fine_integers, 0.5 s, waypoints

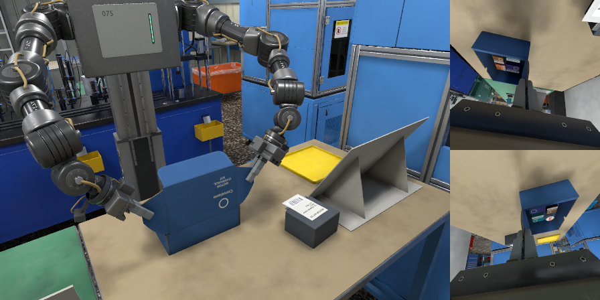R 635 -124 167, -4 66 -75, -100 -6 0, 2. L 615 193 167, 3 -66 -75, 100 4 1, 2. Base. Camera 1286 -210 633, -81 39 -43, 45 89 -4
63530,-12398,16657,-18634,17453,7028,229,61536,19268,16652,17635,18290,-6551,228,0,0,0

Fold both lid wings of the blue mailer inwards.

62511,-12004,16438,-16465,19125,6200,0,60541,18853,16426,15314,19847,-5682,0,3,3,2
